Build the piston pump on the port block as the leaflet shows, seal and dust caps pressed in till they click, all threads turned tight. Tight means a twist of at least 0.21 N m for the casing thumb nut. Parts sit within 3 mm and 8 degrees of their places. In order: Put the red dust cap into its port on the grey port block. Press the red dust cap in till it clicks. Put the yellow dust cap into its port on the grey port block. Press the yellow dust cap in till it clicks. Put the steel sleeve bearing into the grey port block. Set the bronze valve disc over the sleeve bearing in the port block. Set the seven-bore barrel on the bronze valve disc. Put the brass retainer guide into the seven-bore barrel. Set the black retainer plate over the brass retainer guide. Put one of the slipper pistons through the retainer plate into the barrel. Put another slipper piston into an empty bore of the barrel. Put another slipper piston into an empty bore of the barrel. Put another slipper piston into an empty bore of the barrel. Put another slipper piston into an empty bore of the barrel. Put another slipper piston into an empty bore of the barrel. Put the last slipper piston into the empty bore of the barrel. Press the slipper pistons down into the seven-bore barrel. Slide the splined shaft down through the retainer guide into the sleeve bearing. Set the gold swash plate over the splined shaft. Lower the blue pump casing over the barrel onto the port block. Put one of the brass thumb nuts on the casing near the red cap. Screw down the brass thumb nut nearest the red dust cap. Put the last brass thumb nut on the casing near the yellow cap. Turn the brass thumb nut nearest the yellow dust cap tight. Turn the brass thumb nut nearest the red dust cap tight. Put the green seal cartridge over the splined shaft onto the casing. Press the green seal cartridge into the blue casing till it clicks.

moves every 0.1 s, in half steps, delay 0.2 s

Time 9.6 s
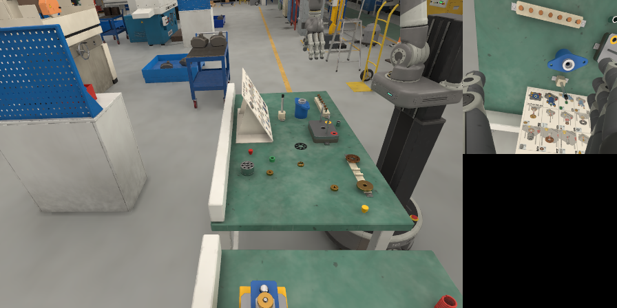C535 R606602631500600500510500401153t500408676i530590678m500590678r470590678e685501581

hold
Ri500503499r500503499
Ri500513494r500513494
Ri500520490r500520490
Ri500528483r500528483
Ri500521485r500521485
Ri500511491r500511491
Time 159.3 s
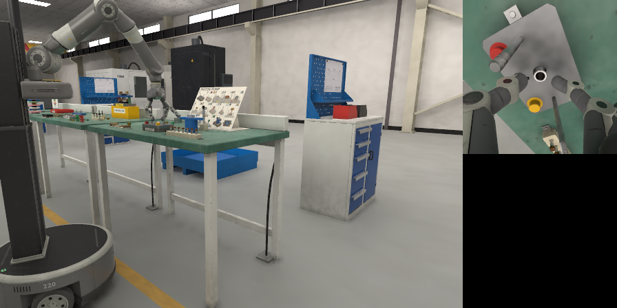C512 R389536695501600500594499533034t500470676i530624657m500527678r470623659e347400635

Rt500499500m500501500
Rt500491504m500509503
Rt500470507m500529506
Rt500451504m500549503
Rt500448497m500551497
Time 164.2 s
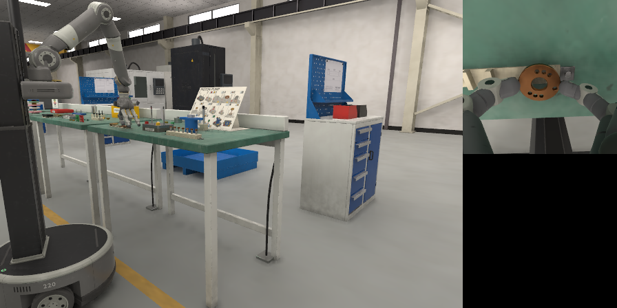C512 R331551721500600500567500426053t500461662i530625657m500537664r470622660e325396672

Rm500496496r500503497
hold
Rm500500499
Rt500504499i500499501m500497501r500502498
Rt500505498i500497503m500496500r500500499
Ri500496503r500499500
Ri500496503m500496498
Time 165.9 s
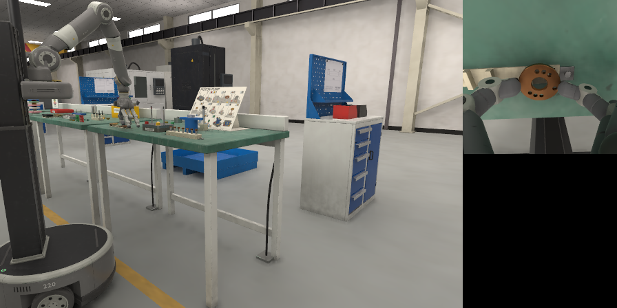C512 R331551721500600500567500426049t500462660i530613666m500534662r470617664e324396672

R500496500
R500486500t500509497i500497502m500487495
R499474498i500497502m500486495r500496502
R500462497t500510496i500497502m500485494r500496502
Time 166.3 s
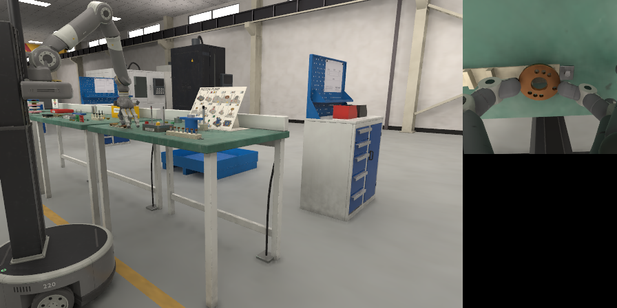C512 R331550721500600500567500426049t500462660i530608669m500534661r470611668e324396671

R502452499500502500500i500497502m500484493r500495503
R507440499
R513432494500506500500t500511496i500497502m500483493r500496502e490466451
R524432488501512502500t500512496i500496502m500482493r500496502e492468450
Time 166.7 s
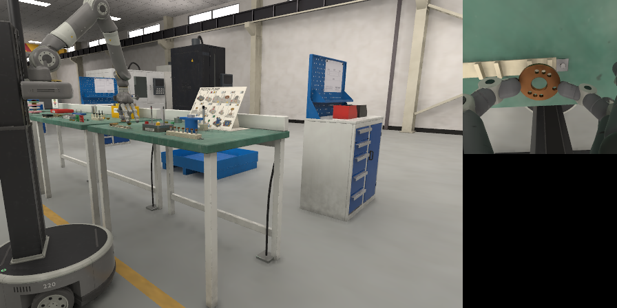C512 R331541721500600500567500425049t500462660i530605671m500534661r470606671e322391667

R537440482501516502500t500512495i500496502m500481492r500496502e490474454
R547448479498524501500
R553456476498532501500t500514495i500497502m500480491r500497502
R558462475500536500500i500497502m500479491r500497502
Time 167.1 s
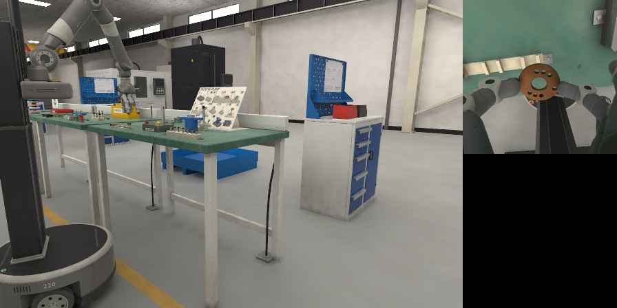C512 R338527718500600501559501419049t500462661i530601673m500534661r470601673e319383656

R561466473500542500500t500515494i500496502m500478490r500496502
R561468473498546501500
R562470471498548501500
R565474472500550500500i500498501r500498501
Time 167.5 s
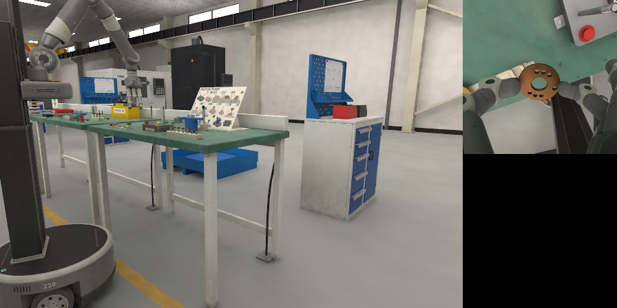C512 R351518712500600501532501405049t500462661i530598675m500534661r470598675e317380650

R564476470500552500500
R565480472499550498500
R567484470499548498500e516506492
R567490470500546500500
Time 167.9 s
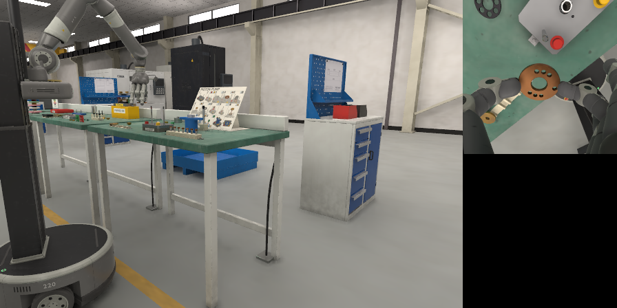C512 R365513706499600501494500400049t500462661i530596676m500534661r470596676e318379647

R567496470500540500500
R561506473500532500500
R553518476499524498500
R543534480499512498500
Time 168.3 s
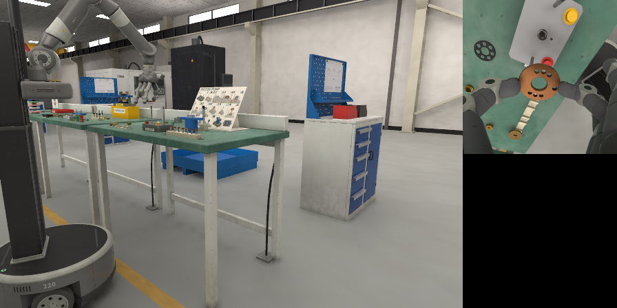C512 R379511700499600500462500408049t500462661i530595676m500534661r470595676e322381646

R532546486
R521558490
R512568495
R504568499
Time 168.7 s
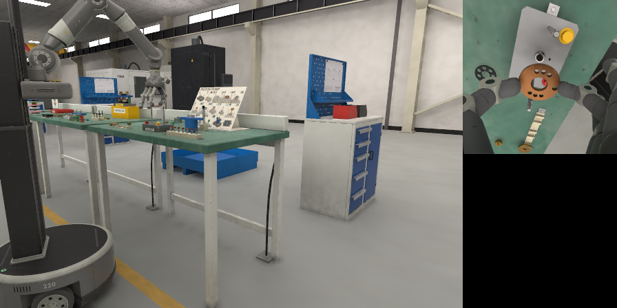C512 R388520696499600500454500411049t500462661i530595676m500534661r470595676e329386647

R502562499
R499550498e524524506
R499536498
R500516500
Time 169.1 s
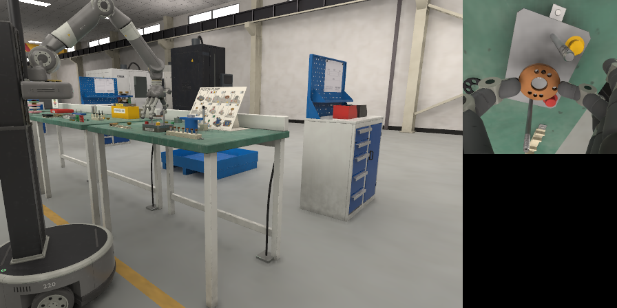C512 R389534695499600500454499411049t500462661i530595676m500534661r470595676e336393651

R500504500
hold
hold
R499510498
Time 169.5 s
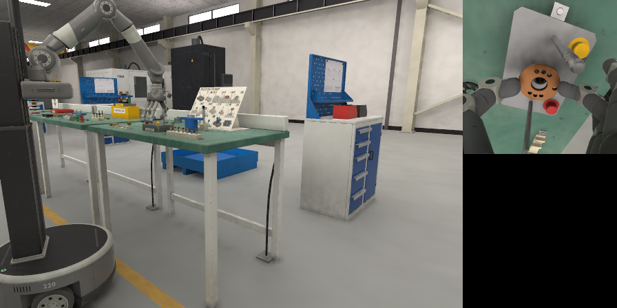C512 R389538695500600500455500411049t500462661i530595676m500534661r470595676e338396652

R496522498500502500500
R496526498
R499524498
hold
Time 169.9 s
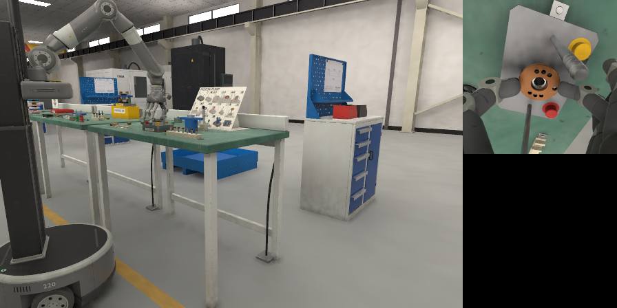C512 R389541695500600500454500411049t500462661i530595676m500534661r470595676e339397652

R500502500
hold
R500500500
Rt500511496m500483493
Rt500504499m500494498
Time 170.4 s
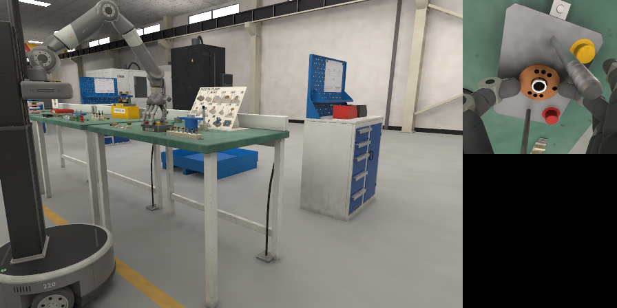C512 R389544695500600500454500411049t500462661i530595676m500534661r470595676e340399653

Rt500499501m500501501
Rt500498503m500502504
Rt500497505m500503505
Rt500499502i500511494m500503504r500511494
Ri500516491m500502502r500517491
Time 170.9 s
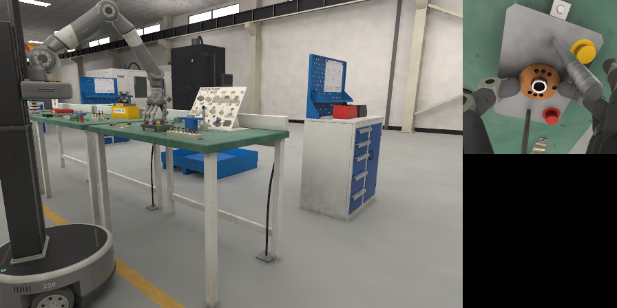C512 R389544695500600500454500411050t500461662i530595676m500535662r470595676e340399653

Rt500500499i500515492
Rr500508495
R500500500t500499499i500503498
R500496500t500498500
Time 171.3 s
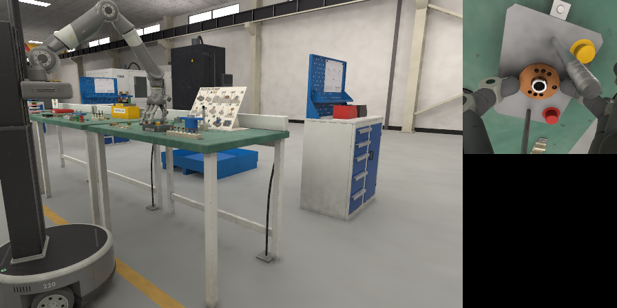C512 R389543695500600500454500411054t500461664i530609669m500538666r470610669e340399653

R500474500t500498501
R503450500i500506495r500506495
R512424505500498500500i500509493m500501500r500509493
R522410510500494500500i500510492r500510492
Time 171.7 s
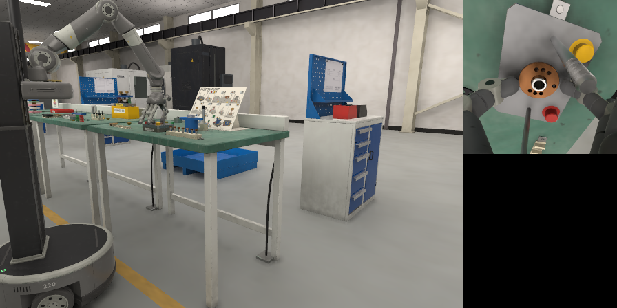C512 R389541695500600500454500411055t500459664i530612667m500538667r470612667e339398653

R537410516500488500500i500507494e488480479
R550418523500482500500i500504496r500504497
R564430527501474502500i500503498r500502498
R572440533501466502500r500501499
